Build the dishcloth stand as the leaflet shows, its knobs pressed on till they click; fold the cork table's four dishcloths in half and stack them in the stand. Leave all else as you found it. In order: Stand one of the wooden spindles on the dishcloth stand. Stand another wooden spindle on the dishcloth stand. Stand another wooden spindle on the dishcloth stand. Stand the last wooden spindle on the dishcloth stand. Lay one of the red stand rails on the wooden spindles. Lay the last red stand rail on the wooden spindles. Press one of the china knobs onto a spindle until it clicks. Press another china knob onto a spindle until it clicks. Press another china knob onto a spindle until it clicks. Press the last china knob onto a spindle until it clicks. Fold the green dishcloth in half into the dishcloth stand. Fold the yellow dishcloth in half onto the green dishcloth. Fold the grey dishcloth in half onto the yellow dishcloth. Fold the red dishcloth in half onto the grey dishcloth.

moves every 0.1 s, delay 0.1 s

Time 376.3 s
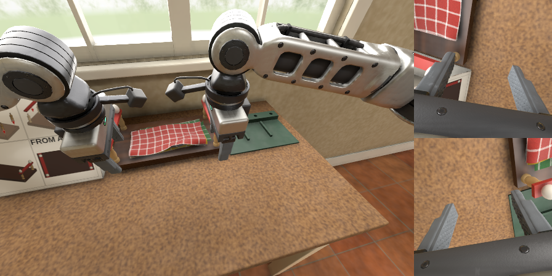C543 R506569316496598517478483596070e579528298 L449571309494596527521528406070e383530275 E502542

hold
hold
L498499496498500500500
L496498491497500499500
L494498487496500499500
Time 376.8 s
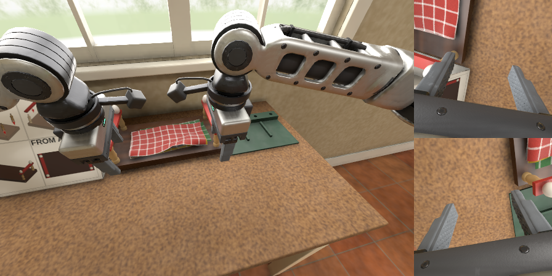C543 R506569316496599517478483596070e578528298 L448570307495597525521525406070e382530274 E502542

L492497483495500499500
L489496477493500499500
L487496474491500498500
L489496476492500498500
L491497481494500499500
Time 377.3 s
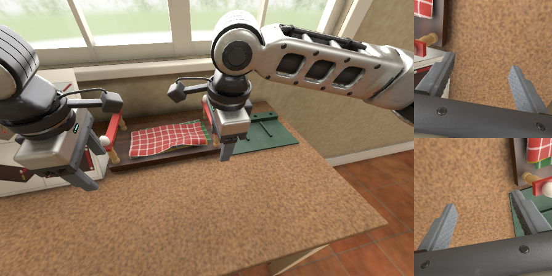C543 R506569316496598517478483596070e579528298 L442568296498599512521513403070e377530265 E502542

L493498486495500499500
L495498490496500499500
L498499494
L499500498
hold
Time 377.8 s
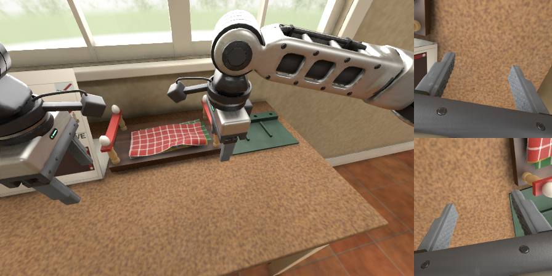C543 R506569316496598517478483596070e578528298 L440568291499600507521507403070e375530261 E502542

hold
hold
hold
hold
hold
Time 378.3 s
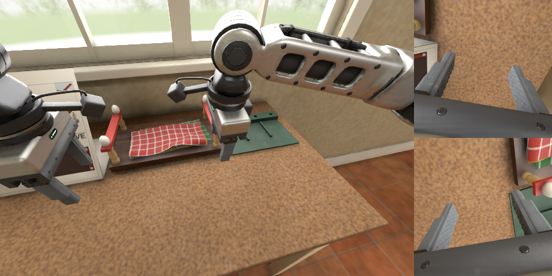C543 R506569316496598517478483596070e578528298 L440568291499600507521507403070e375530261 E502542

hold
hold
hold
hold
hold
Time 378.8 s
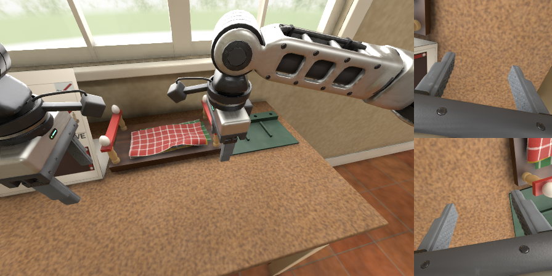C543 R506569316496598517478483596070e578528298 L440568291499600507521507403070e375530261 E502542

done
